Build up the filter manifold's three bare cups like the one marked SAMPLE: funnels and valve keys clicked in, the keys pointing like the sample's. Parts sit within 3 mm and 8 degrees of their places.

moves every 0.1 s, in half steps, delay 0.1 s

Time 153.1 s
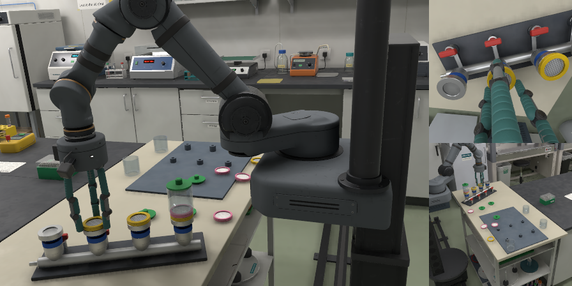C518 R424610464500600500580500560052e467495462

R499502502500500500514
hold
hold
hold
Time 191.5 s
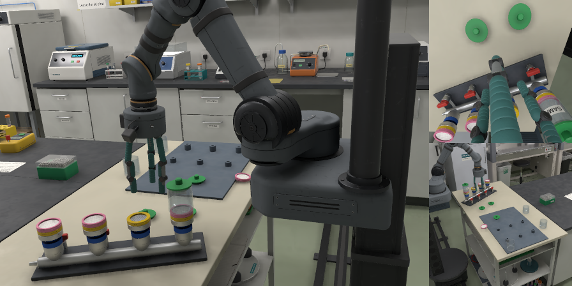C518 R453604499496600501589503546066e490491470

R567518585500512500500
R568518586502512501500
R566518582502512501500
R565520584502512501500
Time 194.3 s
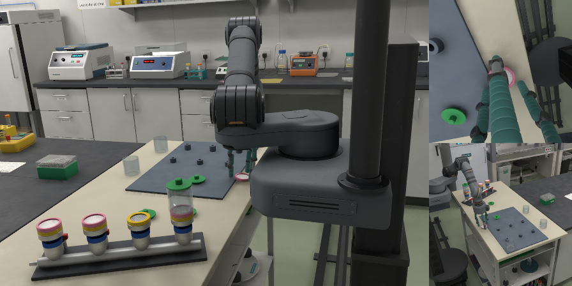C518 R516633577490599504599509509066e517516534

R500504500
hold
R500500500500500500478
R500500500
hold
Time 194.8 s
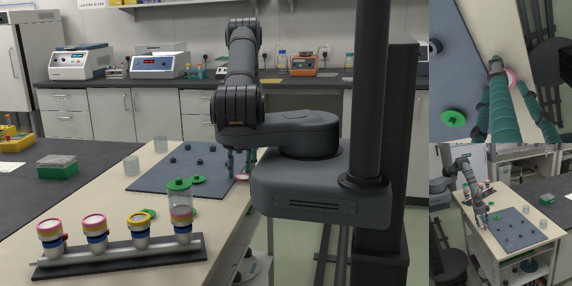C518 R516634577490599504599510509066e517517534

hold
hold
hold
hold
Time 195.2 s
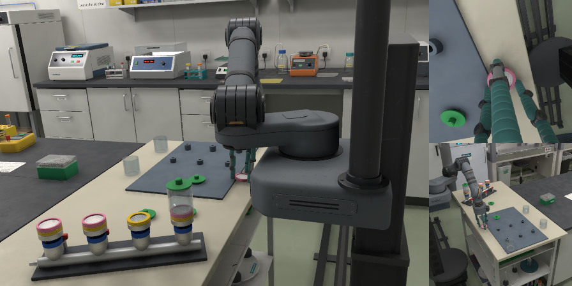C518 R516634577490599504599510509053e517517534

hold
hold
hold
R501490498
R500478497
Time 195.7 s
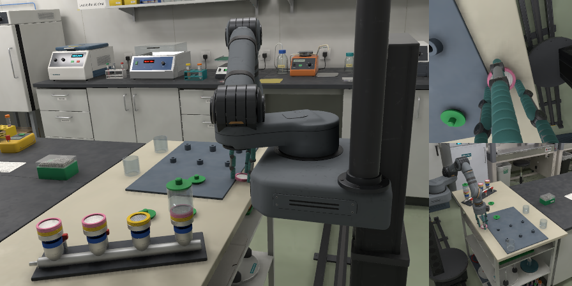C518 R516634577490599504599510509052e517517534

R495462488500496500500
R489454479498494499500
R487464478
R489480482498496499500
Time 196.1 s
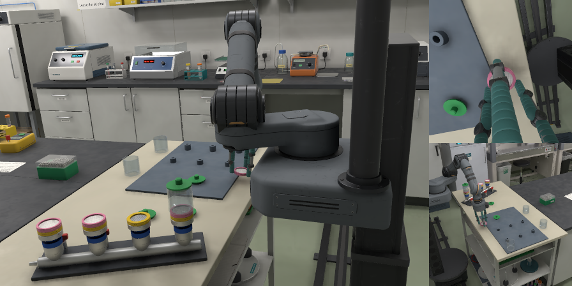C518 R515627575490599504599509511052e516512530

R494492492
R497498497500500500500
R500500500
hold
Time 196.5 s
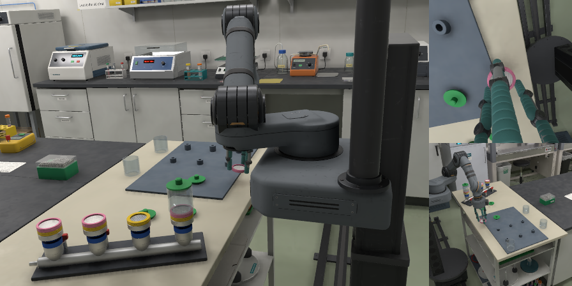C518 R513624573491600503599509513052e515509528

R501498498
R497488495500498500500
R491476486500496500500
R478464462500494497500
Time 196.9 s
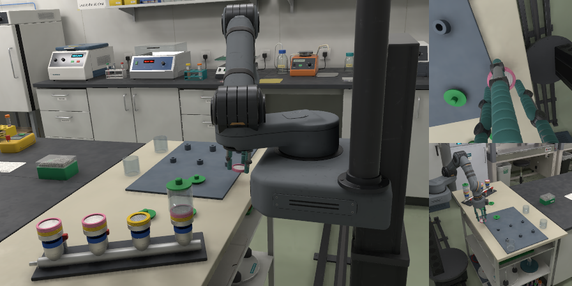C518 R513623572491599504599509513052e515508527

R462458437500492497500
R452454421500490497500
R447456414498488499500
R447458411497488497500
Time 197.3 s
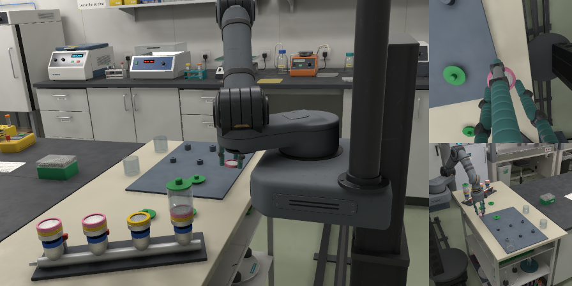C518 R506615560492600504598507519052e511500515

R446460410497488497500
R444460409497488497500
R446460410497488497500
R446462410497488497500
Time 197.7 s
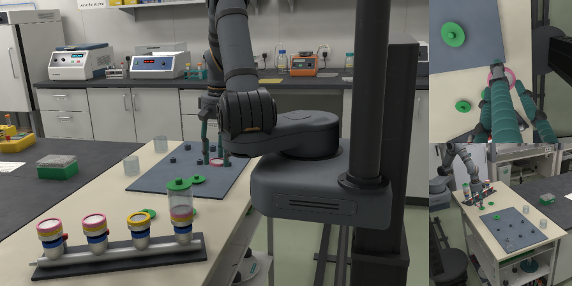C518 R493604539494600503596505528052e505489492

R446464410497488497500
R444462409498488499500
R444462409498488499500
R446466410497488497500
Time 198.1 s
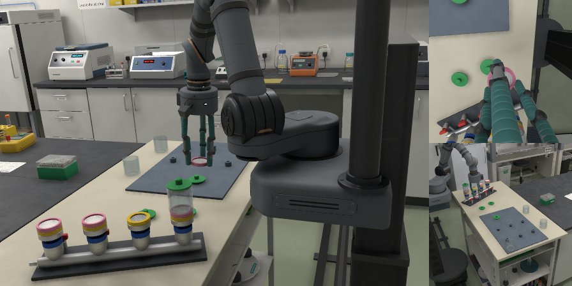C518 R482597522495600503593504536052e504485479

R446468410497488497500
R444468409498488499500
R443470407498488499500
R444472406496488499500
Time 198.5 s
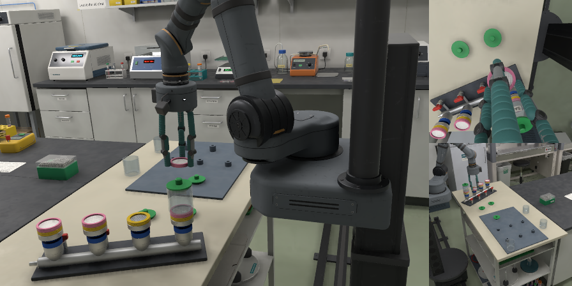C518 R470590503497600502590502544052e505482464

R444478406496488499500
R441486406497488500500
R444496409498488499500e482514469
R449518418498488499500
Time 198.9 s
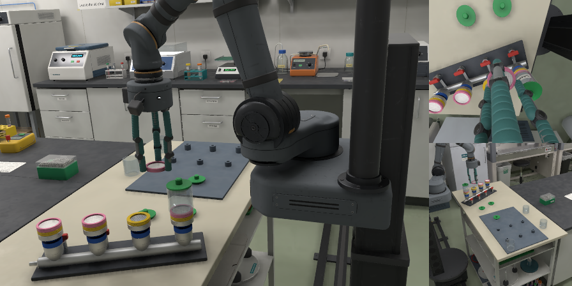C518 R458585483499600501586500551052e504482456

R459538432497490500500
R472554457499492502500
R484560478499494502500
R494554492499494502500
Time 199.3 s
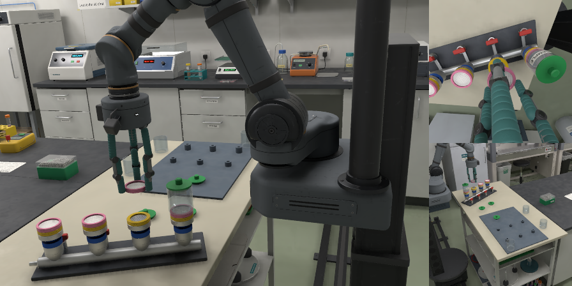C518 R449592468501600501582499558052e497487452

R498542499499496502500
R500528503
R500518503
hold
